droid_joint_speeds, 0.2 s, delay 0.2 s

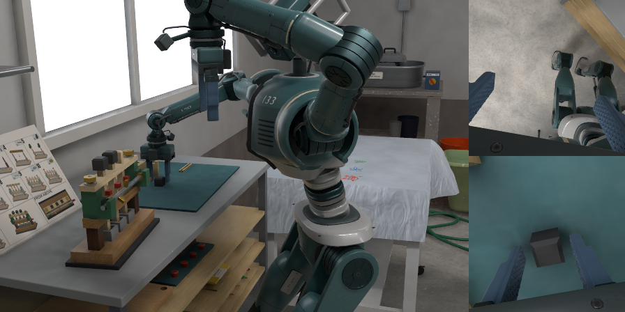R joints 102 85 -121 92 -90 71 121, 381 -519 34, 0 0 -100, -92 39 0, 51. L joints -6 124 45 109 -43 107 -137, 299 297 419, 0 0 -100, 0 -100 0, 110. Torso joints 407. Base. Camera 432 1363 613, -16 -95 -26, -98 17 -2

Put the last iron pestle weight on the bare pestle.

[-0.01, 0.01, 0.00, 0.00, 0.00, -0.03, -0.01, 0.54, 0.00, 0.00, 0.00, 0.00, 0.00, 0.00, 0.00, 0.00, 0.000, 0.000, 0.000, 0.00]
